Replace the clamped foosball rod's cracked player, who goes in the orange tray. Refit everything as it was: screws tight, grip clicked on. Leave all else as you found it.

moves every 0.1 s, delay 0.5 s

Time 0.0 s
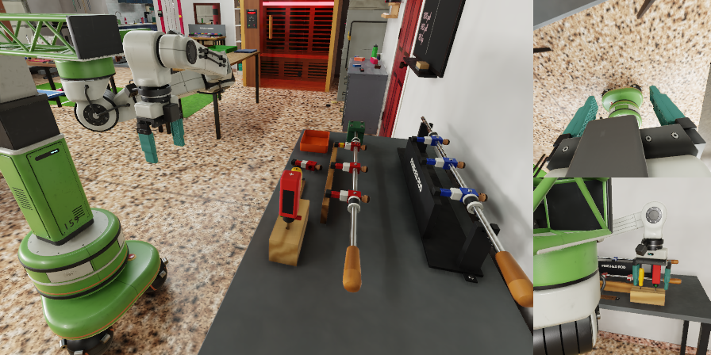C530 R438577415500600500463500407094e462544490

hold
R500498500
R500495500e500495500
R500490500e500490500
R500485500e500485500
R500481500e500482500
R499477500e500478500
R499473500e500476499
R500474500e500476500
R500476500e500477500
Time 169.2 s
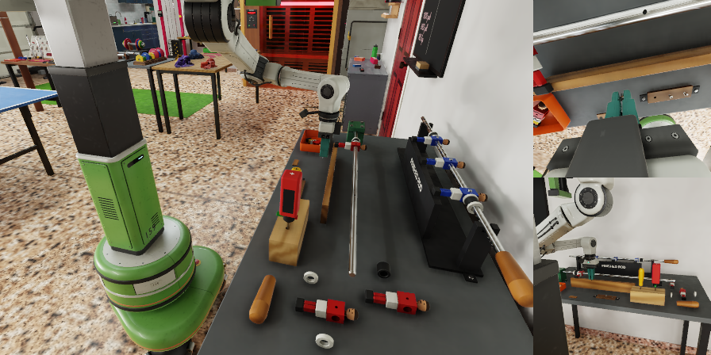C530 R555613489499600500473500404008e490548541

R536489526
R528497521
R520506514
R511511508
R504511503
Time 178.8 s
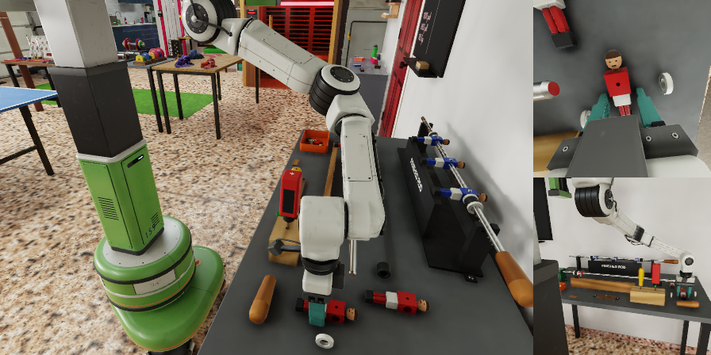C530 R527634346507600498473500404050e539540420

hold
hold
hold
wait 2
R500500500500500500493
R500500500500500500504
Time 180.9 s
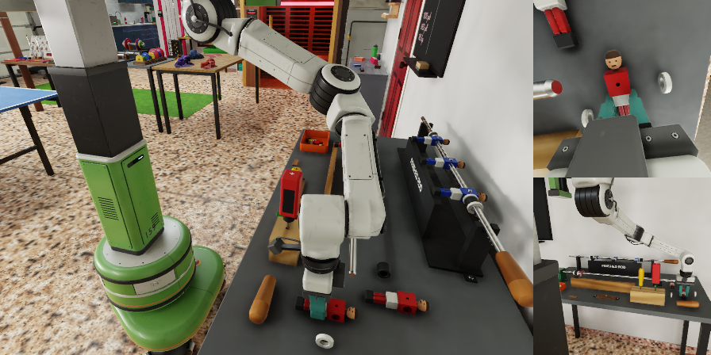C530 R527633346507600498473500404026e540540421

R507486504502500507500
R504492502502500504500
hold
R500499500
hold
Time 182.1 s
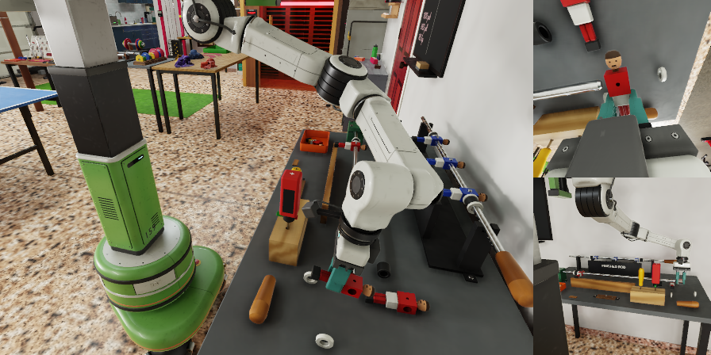C530 R534617350483598505473500404026e544536426

R501500503
hold
hold
R502499505
R503499510
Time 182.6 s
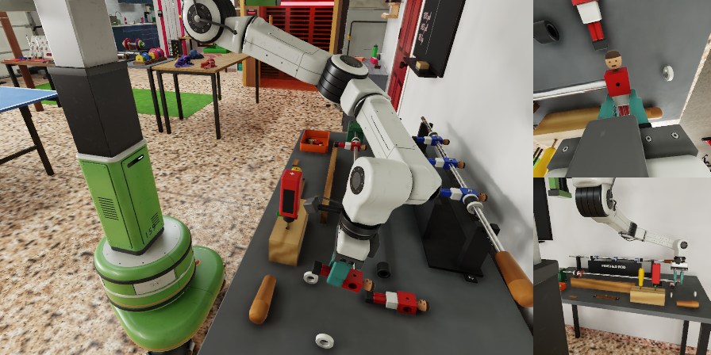C530 R535617353484599505473500404026e546536430

R504500515
R505500518500500500500e507497518
R508499526e509496525
R510499535e510497533
R513500544e510497542
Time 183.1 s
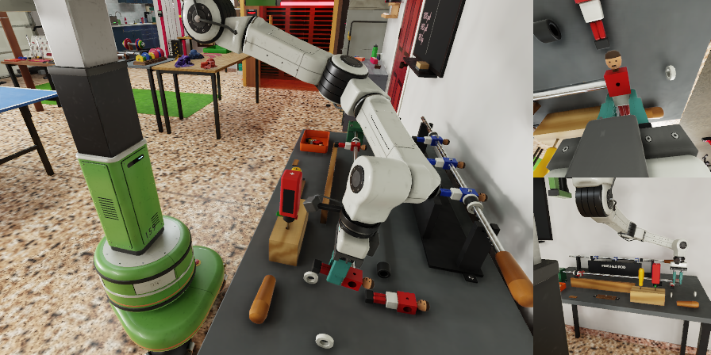C530 R535617354483598505473500404026e546536431

R514500550e508498548
R515500552e506497551
R515500553e503496551
R516500553e500495551
R516500553e498492550
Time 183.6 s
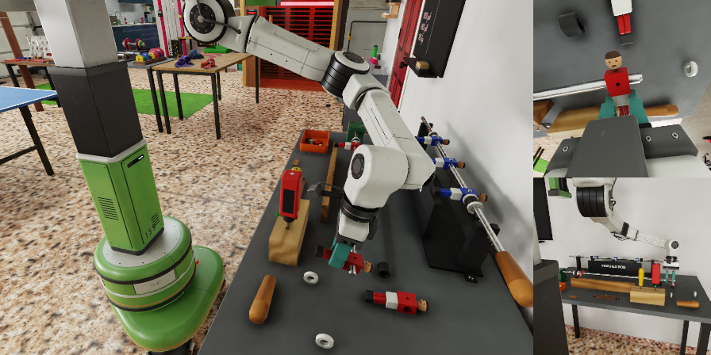C530 R539617369483598505473500404026e551535448

R516500553500500498500
R516500554500500497500
R516501554500500497500e489492549
R516501553499500497500e487490547
R516501553499500497500e485489545
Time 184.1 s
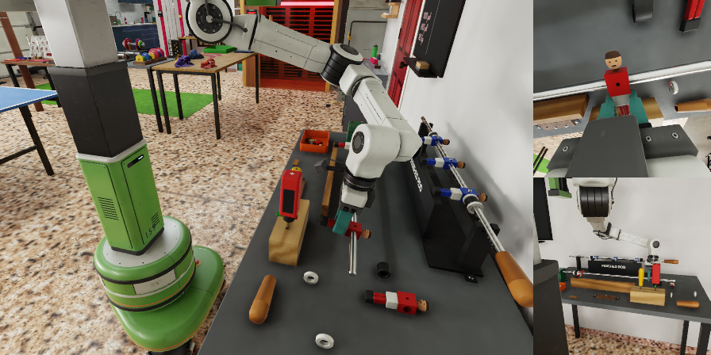C530 R547617396483598504473500404026e552533475

R517500554500500497500e482489545
R517501554500500497500e480490542
R517501553499500496500e478491540
R517501553499500496500e477490538
R516500552e477490534
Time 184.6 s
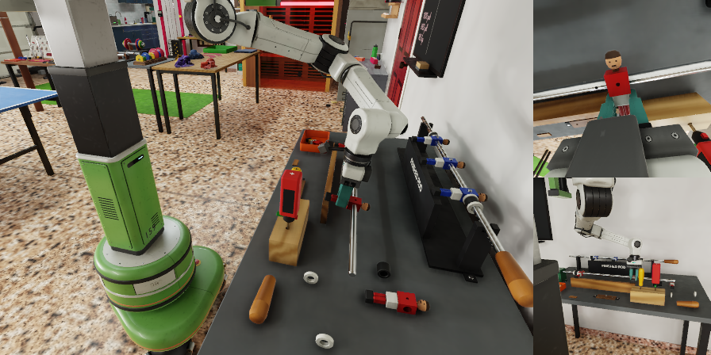C530 R554617421487599503473500404026e548529495

R515500546500500497500e480491527
R513501538499500496500
R511501530499500495500
R509501524499500495500
R507501517
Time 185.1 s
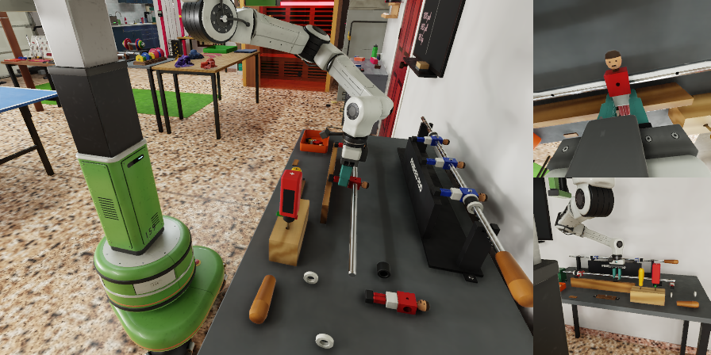C530 R562618449492600502473500404026e537524517

R505500510500500498517
R504500504
R503500502
hold
hold
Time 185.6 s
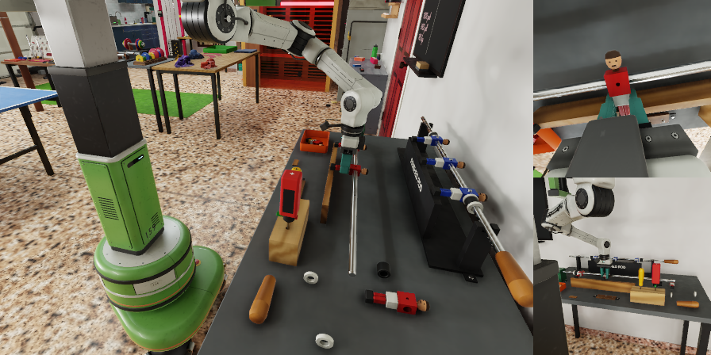C530 R567618468498600500473500404026e527522529

hold
hold
hold
hold
hold
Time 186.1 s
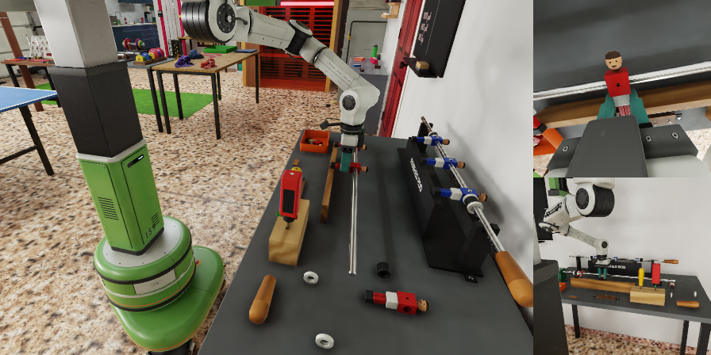C530 R568619471500600500473500404037e526521531

R499495499
R499490499
R496482499
R490477498500500500479e490495510
R479479496e486499512
R468488494e482508513
R460498491e480516512
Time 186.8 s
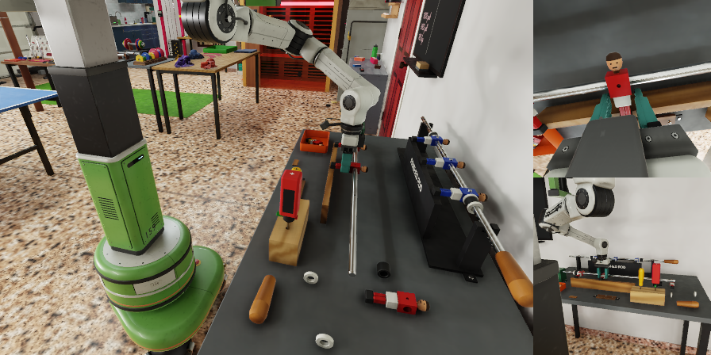C530 R568618471500600500473500404043e526521531

R454506490
R452510490
R452513490
R457518491
R463524492
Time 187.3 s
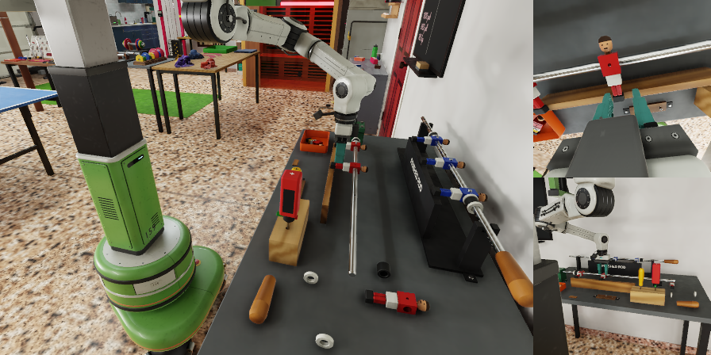C530 R560609469500600500473500404032e520520535

R475528494
R486528497
R494521499
R498513500
R500506500
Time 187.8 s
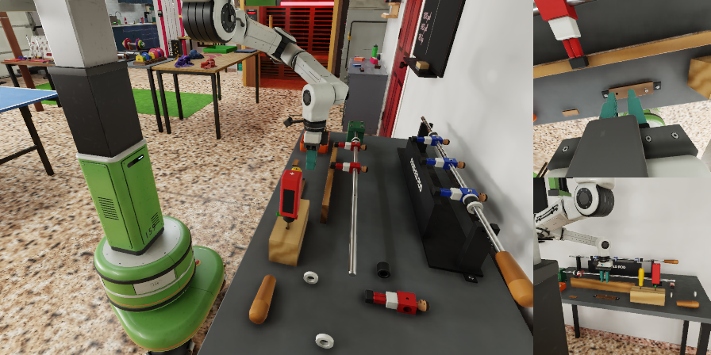C530 R534616464500600500473500404022e511531539

hold
hold
hold
hold
R499504500e502500499
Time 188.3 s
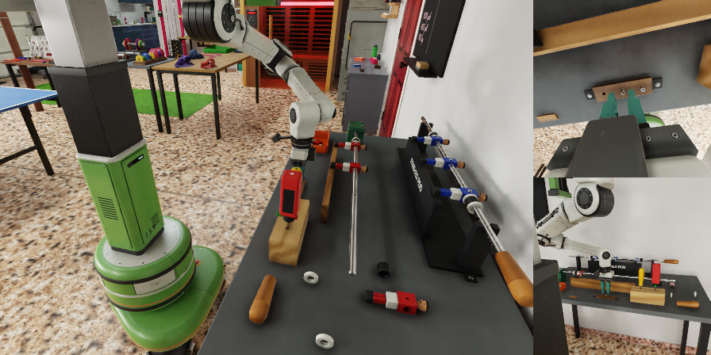C530 R528627463500600500473500404022e509537537

R499509500
R499511500
R499510500
R499506500
R500502500
hold
R500499500500500500485
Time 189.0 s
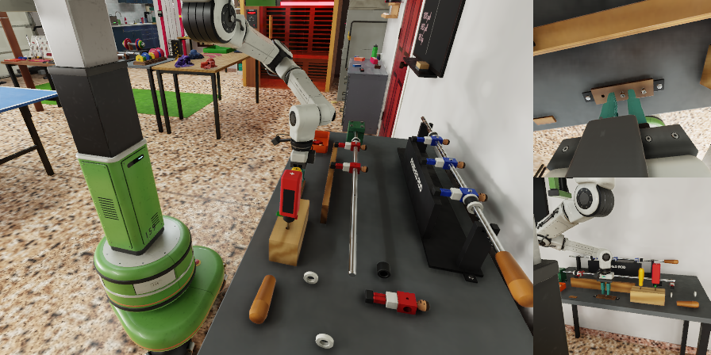C530 R528629463500600500473500404022e510538537

hold
hold
R500500500
hold
hold
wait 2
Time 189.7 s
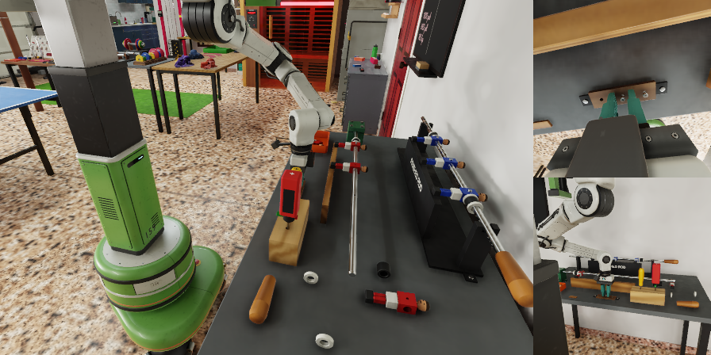C530 R528632463500600500473500404022e509540536

R500500500500500500497
hold
hold
R500495500
R500489500
R500483500
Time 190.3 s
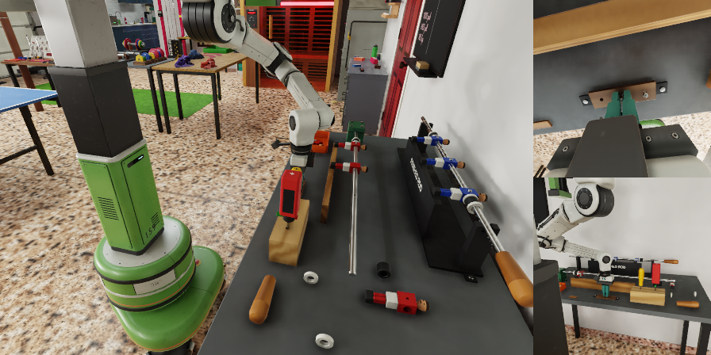C530 R528632463500600500473500404008e510540536

R500478500
R502470500
R507465501
R520469503
R534477504e513479499
R546483505e516483495
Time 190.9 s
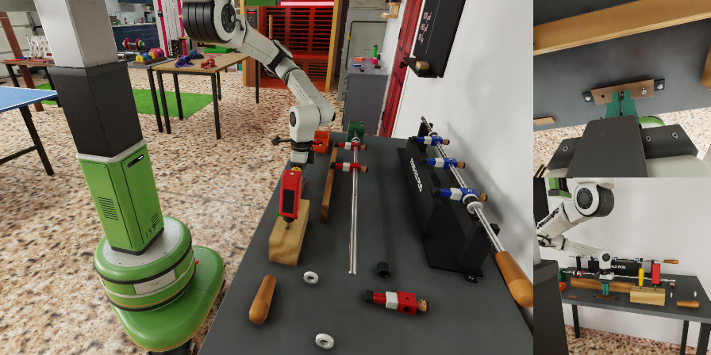C530 R528627463500600500473500404008e510536538

R551485506e516486493
R553486506e516489492
R553487506e517491490
R551487506e517492489
R547489506e516492489
